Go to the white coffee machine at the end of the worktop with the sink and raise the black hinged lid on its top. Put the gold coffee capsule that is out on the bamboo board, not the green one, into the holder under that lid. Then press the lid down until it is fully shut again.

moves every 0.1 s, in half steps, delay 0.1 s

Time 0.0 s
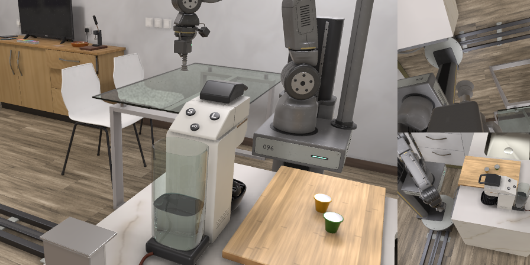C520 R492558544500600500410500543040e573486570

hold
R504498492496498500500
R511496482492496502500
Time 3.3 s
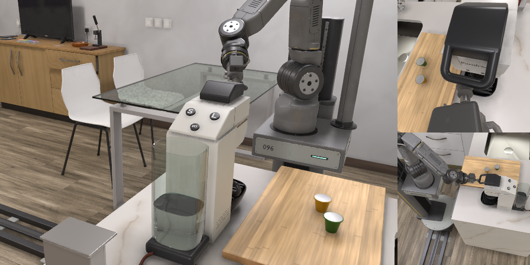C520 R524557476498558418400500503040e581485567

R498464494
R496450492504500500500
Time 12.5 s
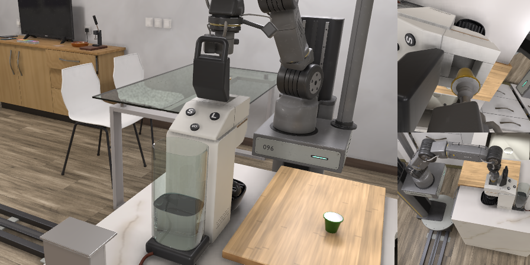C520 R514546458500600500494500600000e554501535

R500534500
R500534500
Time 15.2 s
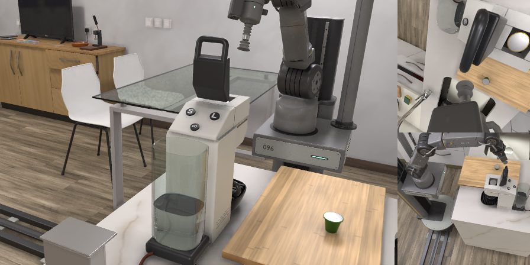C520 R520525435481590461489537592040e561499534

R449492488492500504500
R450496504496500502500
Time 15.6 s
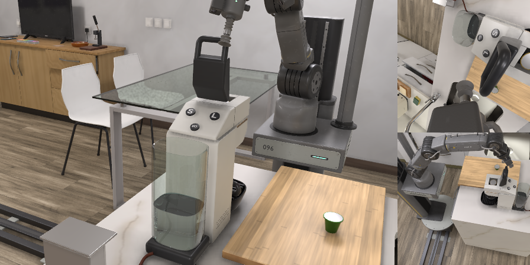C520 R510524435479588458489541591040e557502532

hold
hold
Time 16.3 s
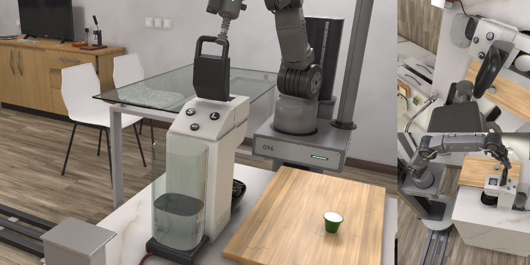C520 R512523440479589459489540591040e560497538

R533508565518500491500
R531514565520500489500
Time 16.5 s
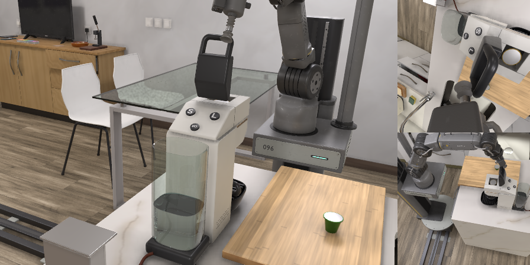C520 R516524447482591463490535593040e563494543

R531522563522500489500
R528528561522500489500
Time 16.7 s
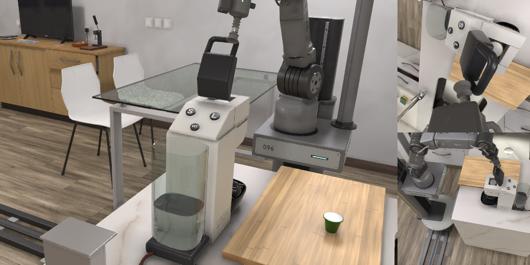C520 R519526454486594470491529595040e565492546

R524536559520500491500
R518542555520500491500
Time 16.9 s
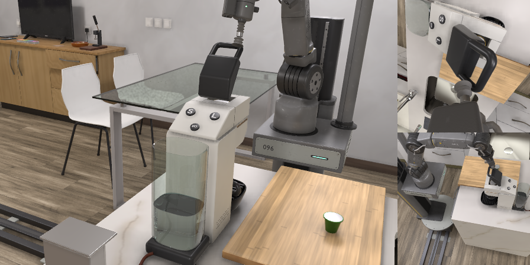C520 R522529460489597478492521597040e568491549

R512548550520500491500e501494518
R506554546520500491500
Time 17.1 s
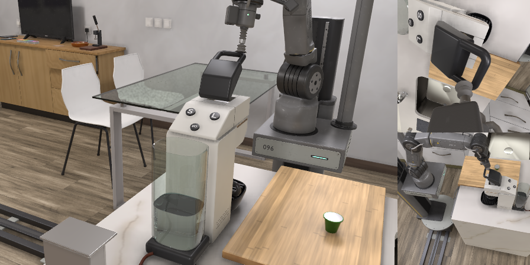C520 R524534466492599485493514599040e568490552

R500556538518500491500
R499556528516500491500
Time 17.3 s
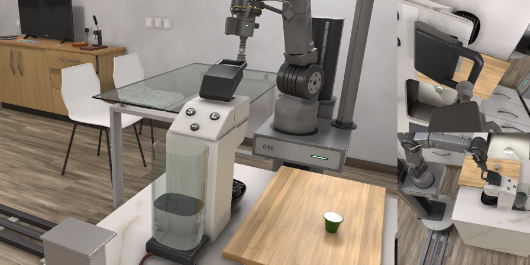C520 R524540471496600492493508599040e568490552

R499550518512500494500
R498542510506500496500
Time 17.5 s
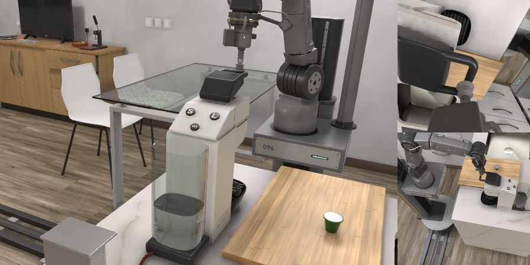C520 R524546474499600498493502600040e567490552

R500534504504500498500
R500528502
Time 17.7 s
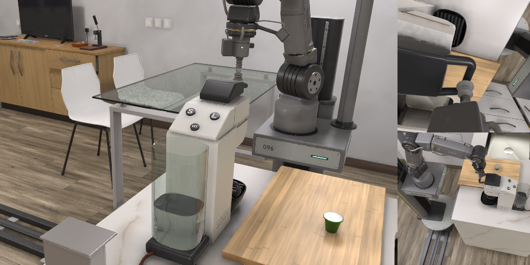C520 R524551475500600500493500600040e566490551

R500526500
R500526500
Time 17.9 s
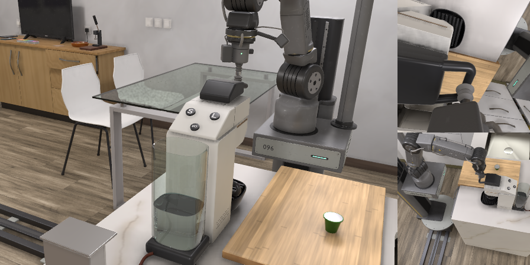C520 R524553475500600500493500600040e566490551

R500530500
R500534500
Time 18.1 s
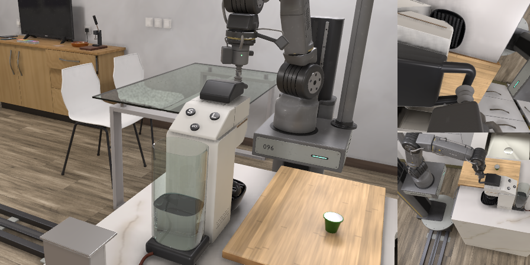C520 R524554475499600499493501600040e566490551

R498536498
R498536498
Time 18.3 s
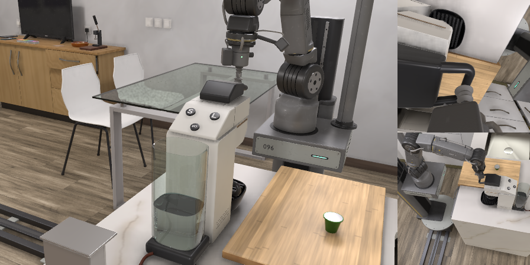C520 R525554475499600499493501600040e566490551

R498538496
R498540496
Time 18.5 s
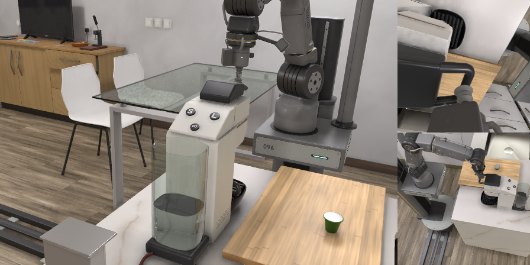C520 R525554476499600499493501600040e566490551

hold
hold
R498528496
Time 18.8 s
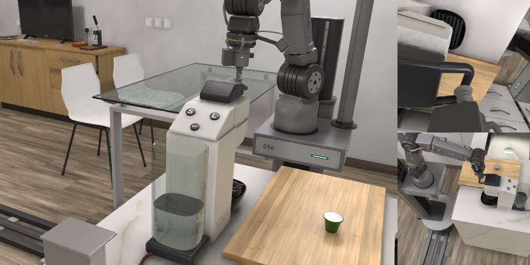C520 R525554476499600498493501600040e566490551

R498514496
R498492496
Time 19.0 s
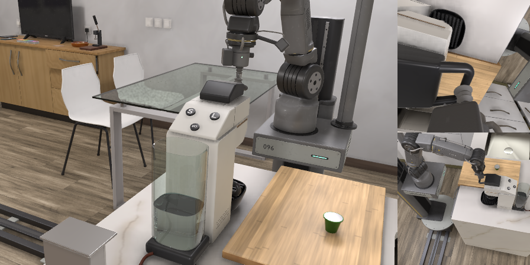C520 R525554476500600499494501600040e566490551

R498468498
R502444508
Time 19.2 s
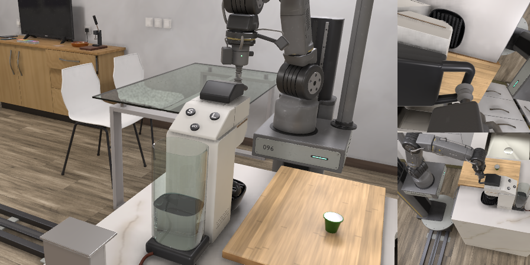C520 R524549476500600500493500600040e566490551

R509432516
R511432524
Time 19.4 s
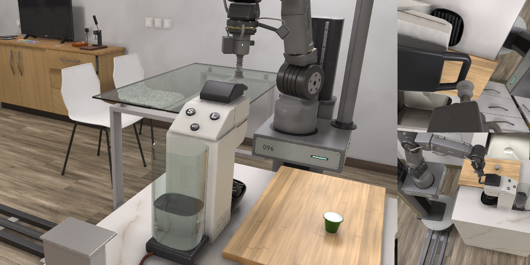C520 R525543477500600500493500600040e568489553

R511440526
R511454522
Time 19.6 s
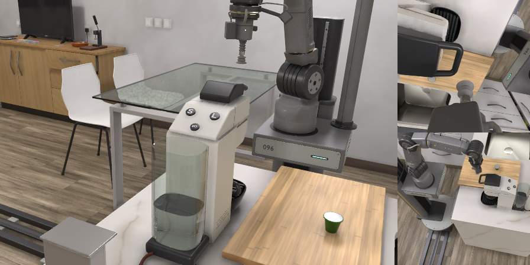C520 R526537480500600500493500600040e571488555

R509470514
R504486506
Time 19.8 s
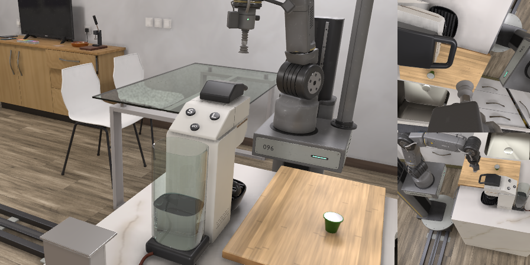C520 R528533482500600500493500600040e572488557

hold
hold
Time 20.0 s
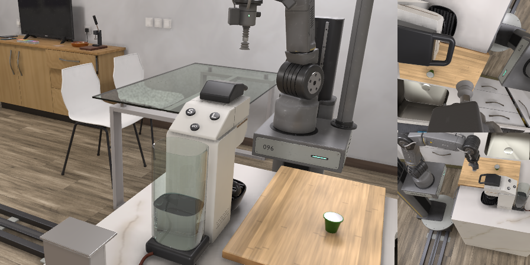C520 R528532482500600500493500600040e572488557

hold
hold
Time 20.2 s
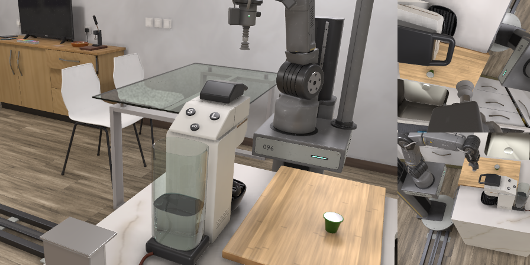C520 R528532482500600500493500600040e572488557

hold
hold
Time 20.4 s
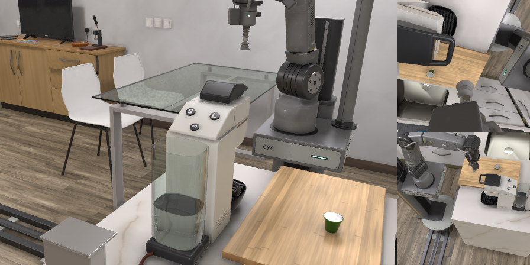C520 R528532482500600500493500600040e572488557

hold
hold
